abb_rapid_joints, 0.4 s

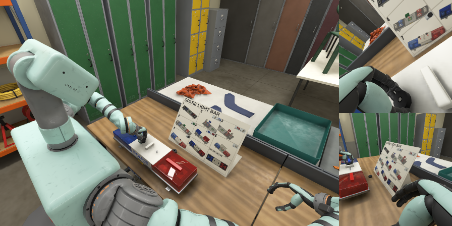R joints 41 61 -16 41 162 -131 7, 440 -453 215, -46 54 -71, 76 64 0, 49, tips 12 8 105, 18 70 106, 3 70 105. L joints 58 62 -84 132 58 -104 142, 379 205 106, 0 0 -100, -95 -31 0, 24, tips 13 -19 105, 18 -56 106, 3 -54 105. Torso joints 356. Base. Camera -39 -415 806, 59 57 -57, 69 -72 -1
T_ROB_R: MoveAbsJ [41.5,61.4,-16.2,41.0,162.2,-131.4,7.3], vmax, fine, tool0;
T_ROB_R: g_MoveTo 48.8;
T_ROB_R: Set_thumb [12.4,8.5,104.6];
T_ROB_R: Set_index [17.8,69.9,105.5];
T_ROB_R: Set_middle [3.1,69.8,105.1];
T_ROB_L: MoveAbsJ [58.2,62.3,-84.1,132.0,58.4,-103.9,142.4], vmax, fine, tool0;
T_ROB_L: g_MoveTo 24.0;
T_ROB_L: Set_thumb [12.9,-18.5,104.8];
T_ROB_L: Set_index [17.7,-55.8,106.0];
T_ROB_L: Set_middle [3.3,-54.4,105.5];
Set_torso [356.1];
Set_base [0.0,0.0,0.0];

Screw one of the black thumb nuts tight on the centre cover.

T_ROB_R: MoveAbsJ [41.3,61.5,-16.1,41.2,162.2,-131.3,7.3], vmax, fine, tool0;
T_ROB_R: g_MoveTo 49.1;
T_ROB_R: Set_thumb [12.5,8.5,104.7];
T_ROB_R: Set_index [17.8,70.0,105.5];
T_ROB_R: Set_middle [3.2,69.9,105.0];
T_ROB_L: MoveAbsJ [58.0,63.8,-84.4,132.6,55.3,-99.6,137.2], vmax, fine, tool0;
T_ROB_L: g_MoveTo 17.3;
T_ROB_L: Set_thumb [12.8,-22.8,103.7];
T_ROB_L: Set_index [17.7,-51.0,104.5];
T_ROB_L: Set_middle [3.3,-46.8,105.5];
Set_base [-0.2,0.0,0.0];
